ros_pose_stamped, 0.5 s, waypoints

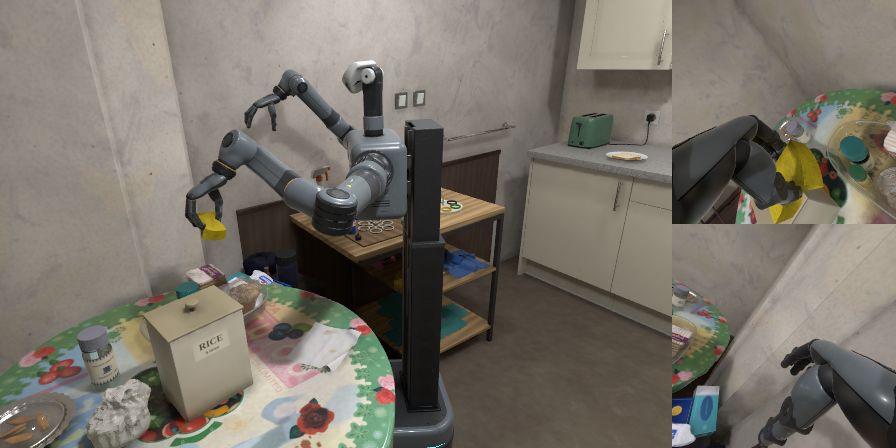R 471 -368 500, 22 3 -97, 93 28 22, 85, tips 16 -5 124, 28 97 125, 6 97 125, -17 98 121. L 532 310 355, 1 8 -100, -92 -38 -4, 29, tips 17 -17 124, 25 -63 125, 6 -62 125, -13 -57 121. Base. Camera 166 1398 762, 1 -93 -37, -100 1 -5
right_pose: {position: {x: 0.4709, y: -0.3684, z: 0.4996}, orientation: {x: 0.595, y: 0.796, z: 0.081, w: 0.081}}
right_gripper: {position: 0.0853}
right_thumb: {thumb_x: 0.0165, thumb_y: -0.0045, thumb_z: 0.1240}
right_index: {index_x: 0.0282, index_y: 0.0974, index_z: 0.1250}
right_middle: {middle_x: 0.0056, middle_y: 0.0972, middle_z: 0.1249}
right_ring: {ring_x: -0.0171, ring_y: 0.0975, ring_z: 0.1211}
left_pose: {position: {x: 0.5324, y: 0.3103, z: 0.3555}, orientation: {x: -0.831, y: 0.555, z: 0.020, w: 0.037}}
left_gripper: {position: 0.0293}
left_thumb: {thumb_x: 0.0175, thumb_y: -0.0170, thumb_z: 0.1243}
left_index: {index_x: 0.0249, index_y: -0.0631, index_z: 0.1252}
left_middle: {middle_x: 0.0056, middle_y: -0.0624, middle_z: 0.1253}
left_ring: {ring_x: -0.0135, ring_y: -0.0571, ring_z: 0.1214}
base: {forward: 0.0000, left: 0.0000, turn_left: 0.000}

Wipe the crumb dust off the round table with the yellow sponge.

right_pose: {position: {x: 0.4709, y: -0.3684, z: 0.4995}, orientation: {x: 0.595, y: 0.796, z: 0.081, w: 0.081}}
right_gripper: {position: 0.0852}
right_thumb: {thumb_x: 0.0166, thumb_y: -0.0045, thumb_z: 0.1240}
right_index: {index_x: 0.0281, index_y: 0.0973, index_z: 0.1250}
right_middle: {middle_x: 0.0056, middle_y: 0.0973, middle_z: 0.1248}
right_ring: {ring_x: -0.0176, ring_y: 0.0977, ring_z: 0.1212}
left_pose: {position: {x: 0.5091, y: 0.2828, z: 0.2345}, orientation: {x: -0.860, y: 0.502, z: 0.088, w: 0.039}}
left_gripper: {position: 0.0137}
left_thumb: {thumb_x: 0.0169, thumb_y: -0.0261, thumb_z: 0.1233}
left_index: {index_x: 0.0249, index_y: -0.0584, index_z: 0.1246}
left_middle: {middle_x: 0.0056, middle_y: -0.0596, middle_z: 0.1239}
left_ring: {ring_x: -0.0136, ring_y: -0.0545, ring_z: 0.1206}
base: {forward: 0.0000, left: 0.0000, turn_left: -0.001}
